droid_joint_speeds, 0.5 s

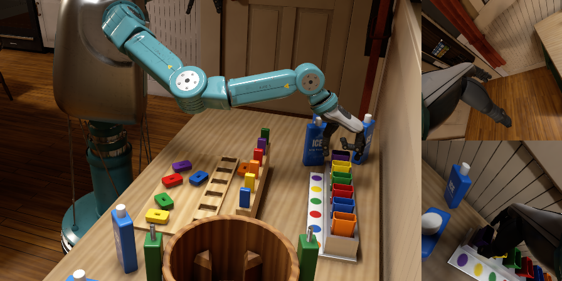R joints 61 55 -23 60 46 -66 14, 620 -596 94, 0 0 -100, 90 -44 0, 40, tips 15 9 124, 15 84 125, 6 44 75. L joints 107 45 -52 141 84 -115 87, 398 173 303, 0 0 -100, -100 0 0, 96, tips 15 12 123, 21 -106 124, 4 -106 125. Torso joints 194. Base. Camera 123 -1430 628, 16 86 -48, 98 -18 0

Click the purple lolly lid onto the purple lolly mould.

[-0.34, 0.49, 0.19, 0.72, 0.44, -0.24, 0.12, 0.58, 0.000, 0.000, 0.000, 0.000, 0.000, 0.000, 0.000, 0.000, 0.000, 0.00, 0.00, 0.00, 0.00, 0.00, 0.00, 0.00, 0.00, 0.000, 0.000, 0.000, 0.000, 0.000, 0.000, 0.000, 0.000, 0.000, 0.000, 0.000, 0.000, 0.000]
